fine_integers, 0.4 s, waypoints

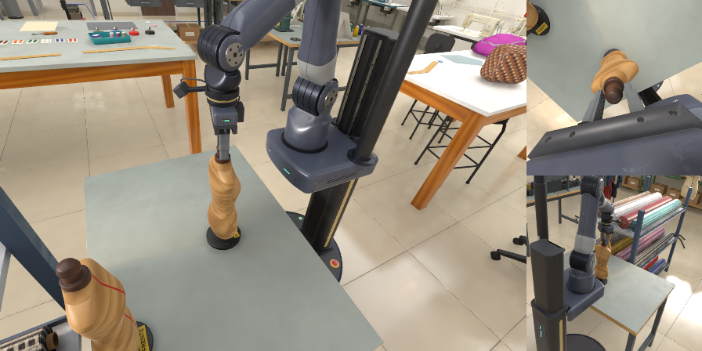R 398 113 1080, 0 0 -100, -22 -98 0, 38. Base. Camera 576 607 1448, -40 -65 -65, -89 45 9
39779,11306,108002,31194,-3498,-14,3765,0,0,0

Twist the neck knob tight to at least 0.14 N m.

39799,11356,108007,31375,740,-30,3765,0,-15,0
